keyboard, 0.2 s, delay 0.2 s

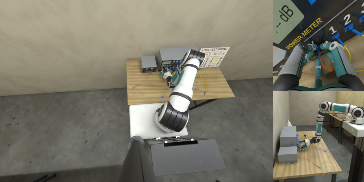R 346 896 681, -6 32 94, -1 95 -33, 45, tips 0 -18 147, 21 -7 147, 21 29 146, -22 30 147, -21 -7 147. Base. Camera 950, 0 91 41, 100 0 0

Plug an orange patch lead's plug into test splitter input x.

> d2 r15 s22 z2
